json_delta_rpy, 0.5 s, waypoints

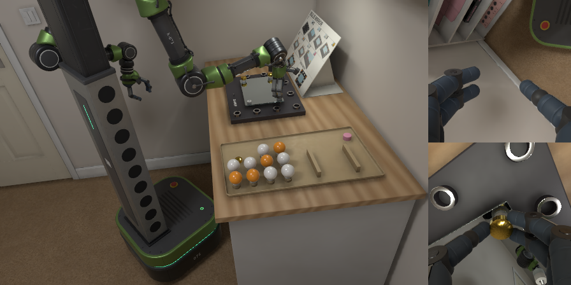R 532 -351 872, 0 0 -100, -90 -43 0, 18, tips 0 -18 145, 12 17 146, -12 17 146. L 164 220 842, 39 0 -92, -92 0 -39, 46, tips 0 32 145, 12 -31 147, -12 -30 147. Base. Camera -439 -1171 1594, 46 65 -61, 75 -65 -12

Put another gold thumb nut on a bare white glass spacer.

{"right": {"position": {"x": 1.1, "y": 0.2, "z": -0.3}, "rotation": {"roll": 0.1, "pitch": -0.5, "yaw": -22.3}, "grip": 0.19, "thumb": {"thumb_x": 0.0, "thumb_y": -3.7, "thumb_z": -0.1}, "index": {"index_x": 0.0, "index_y": 4.0, "index_z": 0.2}, "middle": {"middle_x": 0.0, "middle_y": 4.2, "middle_z": 0.1}}, "left": {"position": {"x": 0.2, "y": -0.2, "z": 0.1}, "thumb": {"thumb_x": 0.0, "thumb_y": 0.7, "thumb_z": 0.4}, "index": {"index_x": 0.0, "index_y": -0.1, "index_z": -0.1}, "middle": {"middle_x": 0.0, "middle_y": -0.4, "middle_z": -0.3}}, "base": {"forward": -0.1, "left": 0.0, "turn_left": 0.0}}
